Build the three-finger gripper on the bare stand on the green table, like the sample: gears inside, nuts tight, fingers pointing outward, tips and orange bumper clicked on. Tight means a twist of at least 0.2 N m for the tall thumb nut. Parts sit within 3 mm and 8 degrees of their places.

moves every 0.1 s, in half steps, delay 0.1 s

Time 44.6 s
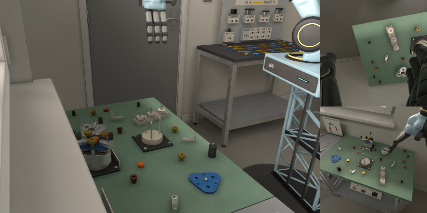C524 R496555574500600500522500402152t500408676i530590678m500590678r470590678e600435571

hold
B505500500
B517500500
B534500500
B547500500
B553500499
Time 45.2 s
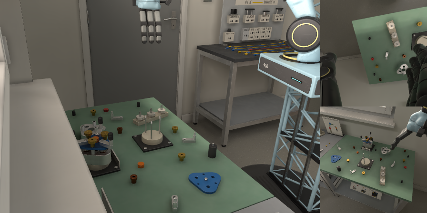C524 R487555572500600500522500402152t500408676i530590678m500590678r470590678e594435569

B553500499
B546500500
B533500500
B516500500
hold
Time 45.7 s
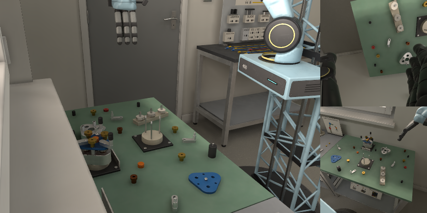C524 R465555567500600500522500402152t500408676i530590678m500590678r470590678e570435564

hold
hold
hold
hold
R497510491500498500500t500501500i500499500m500499500r500499500
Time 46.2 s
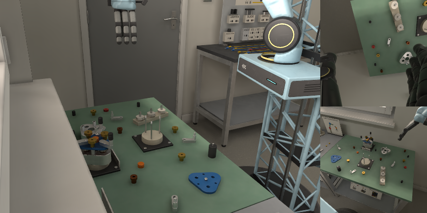C524 R465555567500600500522500402152t500408676i530590678m500590678r470590678e569435563

R491522477500494500500t500504500i500495500m500495500r500495500
R484538459500490500500t500508500i500492500m500492500r500492500
R478550445500486500500t500510500i500490500m500490500r500490500
R475560436500482500500t500510499i500490499m500490499r500490499
R471568431500480500500t500509499i500490499m500490499r500490499
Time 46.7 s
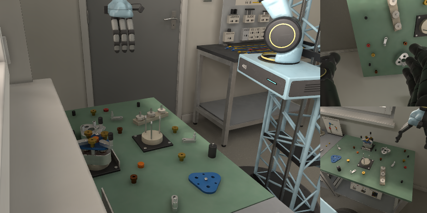C524 R461563558500600500530500405140t500417677i530580679m500580679r470580679e564438563

R471568427499480502500t500507500i500490500m500490500r500490500
R471568427499480502500t500506500i500495500m500495500r500495500
R471568427499480502500t500507500i500495500m500495500r500495500
R470568425502480501500t500502500i500498500m500498500r500498500
R471570427502482501500t500508502i500492501m500492501r500492501
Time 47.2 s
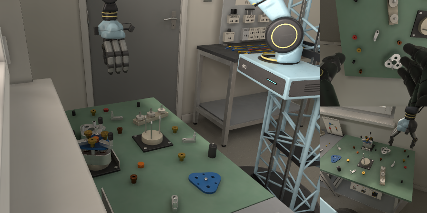C524 R454581539501600500547500412117t500428676i530568678m500568678r470568678e549447560

R471570427499482502500t500498499i500499500m500499500r500499500
R470568428499480502500t500502499
R470568428499480502500t500504500i500498500m500498500r500498500
R471568427499480502500t500516501i500492501m500492501r500492501
R471568427499480502500t500501500i500501500m500501500r500501500
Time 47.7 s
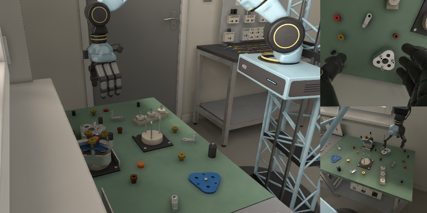C524 R446600520501600500561500421110t500431676i530565678m500565678r470565678e534460553

R470568428499480502500
R473570428499482502500
R475566439499484502500
R481558449501488503500
R487544468501492503500
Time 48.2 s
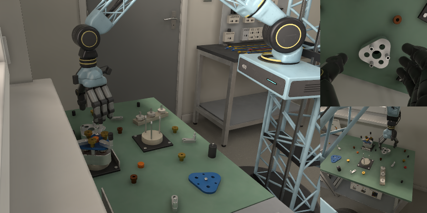C524 R439617502501600500573499432111t500432676i530566678m500566678r470566678e521475544

R494532484499496502500
R498516496
hold
hold
R500500500
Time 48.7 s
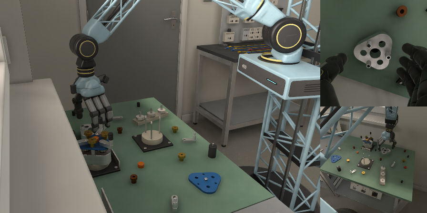C524 R438623499500600500575500434112t500431676i530566678m500566678r470566678e517481541

hold
hold
R498508503
R495518504
R495526504
R497528501
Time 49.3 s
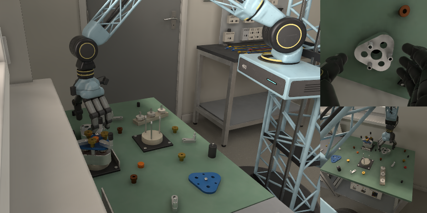C524 R437626499500600500575500434112t500431676i530566678m500566678r470566678e516482541

R500526500
R500528500
R500528500
R500526500
R500516500
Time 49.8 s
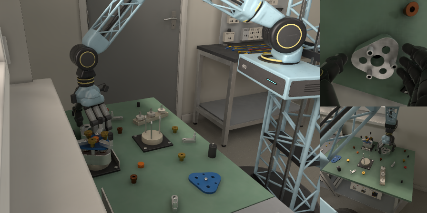C524 R437633499500600500575500434112t500431676i530566678m500566678r470566678e514487541

R502508501
R500504500
R500502500
hold
hold
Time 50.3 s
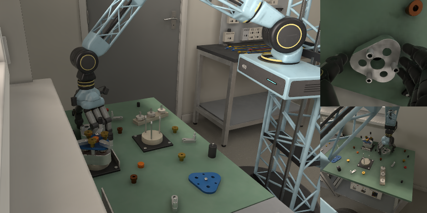C524 R437635499500600500575500434112t500431676i530566678m500566678r470566678e513489540

Rt500501500i500499500m500499500r500499500
Rt500505500i500495500m500495500r500495500
hold
Ri500495500m500495500r500495500
Ri500495500m500495500r500495500
Rt500502500i500495500m500495500r500495500
Rt500502500i500495500m500495500r500495500
Rt500503500i500495500m500495500r500495500
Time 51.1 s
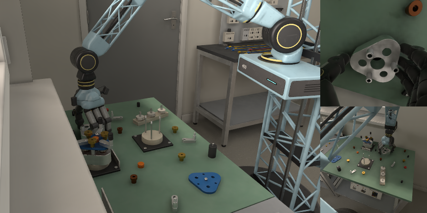C524 R437635499500600500575500434100t500436676i530559678m500559678r470559678e513488540

Rt500504500i500495500m500495500r500495500
Rt500505500i500501500m500501500r500501500
Rt500505500i500501500r500501500
Rt500500499i500499500m500499500r500499500
Rt500510500i500493500m500493500r500493500
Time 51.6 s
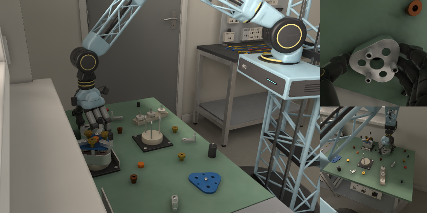C524 R437635499500600500575500434094t500440676i530557678m500557678r470557678e513488540

Rt500522498i500486499m500486499r500486499
Rt500531496i500482499m500483499r500483499
hold
Rt500532496i500481499m500482499r500482499
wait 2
R504484501502502501500
R512468500502506501500
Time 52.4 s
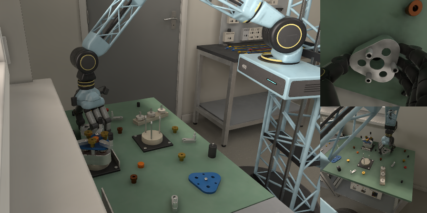C524 R437635499500600500575500434089t500442676i530554678m500554678r470554678e513489540

R534448496500514500500
R557436494501524498500
R579432492501534498500
R593432489500540500500
R600434489500542500500
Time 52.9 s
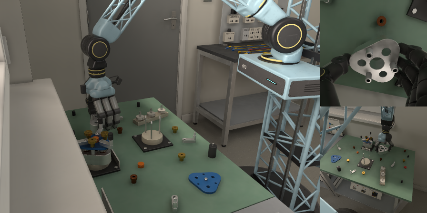C524 R450622498500600500560501420089t500442676i530554678m500554678r470554678e521474538

R599432491499542497500
R600434489499542497500
R601438492501544498500
R606454488501546498500
R607470486499546497500
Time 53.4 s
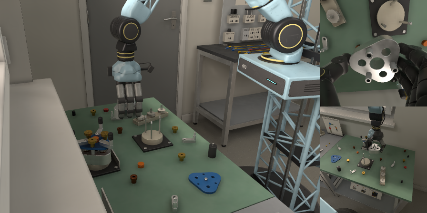C524 R476606495499600500525501403089t500442676i530554678m500554678r470554678e542452533

R596486491499542497500
R578496494499534497500
R551508495501522498500
R529516495501512498500
R513512499
